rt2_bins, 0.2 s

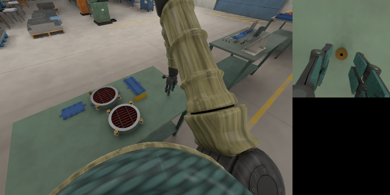R 669 -513 74, 0 0 -100, 33 -94 0, 42. Base. Camera 120 -32 778, 60 -27 -76, -41 -91 0

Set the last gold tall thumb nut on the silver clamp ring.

0 129 128 112 128 128 128 158 128 128 128
